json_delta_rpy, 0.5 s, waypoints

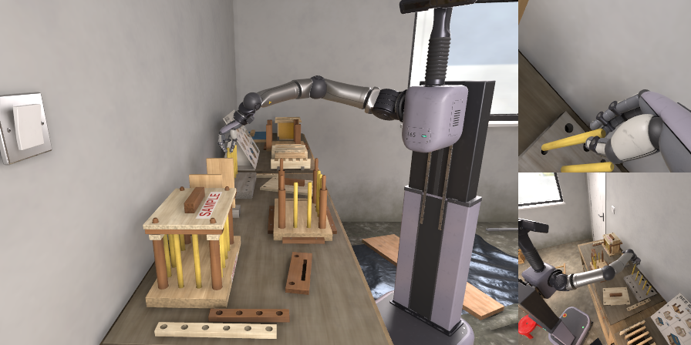R 586 -492 209, 0 -1 -100, 77 -64 0, 6, tips 13 29 105, 20 48 105, 5 48 106, -8 34 53. Base. Camera 1243 582 483, -57 -77 -28, -80 60 -2

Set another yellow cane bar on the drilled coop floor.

{"arm": {"position": {"x": 15.9, "y": 198.4, "z": 20.4}, "rotation": {"roll": 0.4, "pitch": -0.2, "yaw": 9.0}, "grip": 0.00, "thumb": {"thumb_x": -0.1, "thumb_y": 2.9, "thumb_z": -0.8}, "index": {"index_x": -0.6, "index_y": -0.7, "index_z": 0.5}, "middle": {"middle_x": -0.1, "middle_y": -2.3, "middle_z": 0.0}, "ring": {"ring_x": 0.0, "ring_y": 0.0, "ring_z": 0.4}}, "base": {"forward": 0.1, "left": -0.2, "turn_left": 0.0}}
